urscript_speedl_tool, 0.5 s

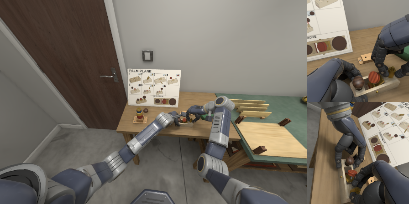R 256 566 425, 1 100 0, -78 1 63, 13, tips 17 33 124, 24 59 125, 7 62 126, -9 41 58, -21 41 53. L 176 598 430, 53 85 -1, -3 1 -100, 32, tips 16 -23 124, 24 -70 125, 6 -70 125, -10 -43 56, -22 -42 51. Base. Head 6 43. Camera 626, 0 68 73, 100 0 0

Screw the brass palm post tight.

speedl(in_tool([0.002, 0.000, 0.000, 0.01, 0.01, 1.15]), a=5) # right
rq_move(255) # right
set_thumb([0.002, 0.023, -0.006]) # right
set_index([-0.001, -0.005, -0.002]) # right
set_middle([-0.001, -0.004, -0.005]) # right
set_ring([0.000, 0.000, -0.010]) # right
set_little([0.000, 0.002, -0.009]) # right
speedl(in_tool([0.000, 0.000, 0.000, 0.00, 0.00, 0.00]), a=5) # left
rq_move(210) # left
set_thumb([0.000, 0.000, 0.000]) # left
set_index([0.000, 0.000, 0.000]) # left
set_middle([0.000, 0.000, 0.000]) # left
set_ring([0.000, 0.000, 0.000]) # left
set_little([0.000, 0.000, 0.000]) # left
set_base([0.000, 0.000, 0.000])
set_head([0.00, 0.00])
